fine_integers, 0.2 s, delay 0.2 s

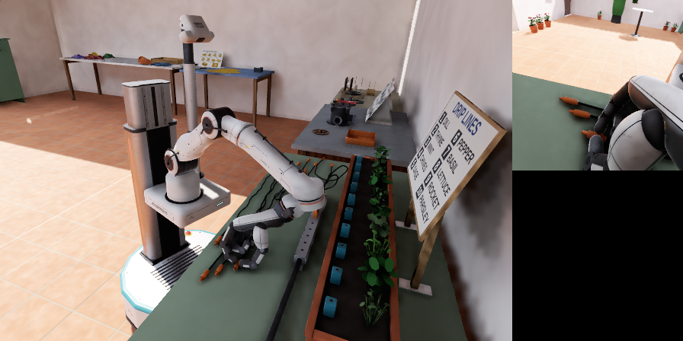R 632 -215 800, 9 -46 -88, -96 -29 6, 0, tips 25 52 154, 26 78 156, 9 62 99, -14 57 89, -30 56 80. Base. Camera 1108 -687 1420, -60 68 -43, 74 67 3
63216,-21547,79970,22289,-16324,5031,0,2547,5211,15380,2624,7828,15571,868,6223,9931,-1393,5702,8871,-2980,5629,7967,0,0,0

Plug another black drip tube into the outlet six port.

63194,-21527,82794,22286,-16312,5019,0,2537,5666,15201,2710,7515,15419,879,6230,9279,-1377,5834,8197,-2978,5790,7433,-9,-13,1
